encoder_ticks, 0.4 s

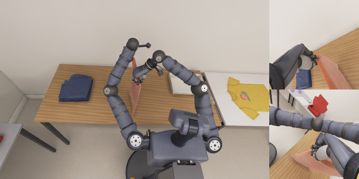R joints 127 -11 -80 51 138 -81 -29, 392 217 458, 0 0 -100, -22 97 0, 1, tips 14 34 125, 22 51 126, 1 51 126, -13 47 122, -27 49 109. L joints 112 32 -60 66 63 -107 33, 619 269 474, 2 0 -100, -99 -16 -2, 0, tips 16 -39 125, 22 -52 126, 5 -39 121, -12 -47 122, -28 -49 110. Torso joints 625. Base. Camera -177 284 1152, 60 -5 -80, 1 -100 7
3497,1923,1137,2624,3616,1122,1713,1,14,34,125,22,51,126,1,51,126,-13,47,122,-27,49,109,3326,2416,1370,2799,2765,834,2428,0,16,-39,125,22,-52,126,5,-39,121,-12,-47,122,-28,-49,110,625,0,0,2048

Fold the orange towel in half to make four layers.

3469,2007,1124,2744,3608,1157,1725,0,20,76,103,18,26,113,5,39,120,-13,47,122,-27,49,109,3300,2387,1366,2822,2755,843,2477,0,21,-79,103,18,-27,114,5,-37,119,-12,-47,122,-28,-49,110,626,0,0,2048
